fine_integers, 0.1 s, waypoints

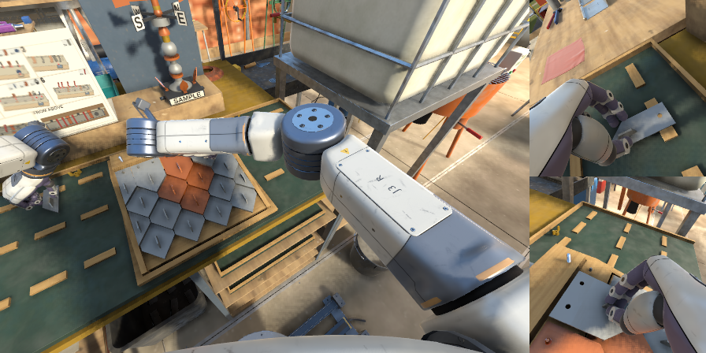R 613 134 125, 40 11 -91, 45 -89 9, 0, tips 15 39 124, 24 52 126, 6 52 125, -10 42 56, -22 42 51. L 532 595 57, 16 15 -98, 46 -88 -6, 20, tips 15 -29 124, 24 -65 125, 6 -64 125, -10 -40 66, -21 -39 60. Base. Camera 127 -7 560, 65 -5 -76, -8 -100 0
61324,13425,12518,-29718,-7342,-6557,0,1517,3932,12373,2353,5241,12561,601,5224,12471,-1044,4196,5622,-2189,4152,5098,53199,59506,5681,-29356,-7153,-2862,2027,1524,-2903,12430,2372,-6452,12505,613,-6409,12495,-959,-4017,6587,-2145,-3924,5965,0,0,0

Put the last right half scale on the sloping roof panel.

61466,13557,11225,-29814,-7385,-6465,0,1618,5432,11873,2153,4341,12161,547,4531,12115,-1065,4220,5599,-2118,4068,5164,53230,59562,4478,-29366,-7153,-2903,2008,1544,-2925,12427,2375,-6456,12504,614,-6409,12491,-961,-4022,6532,-2129,-3934,5967,1,-1,3
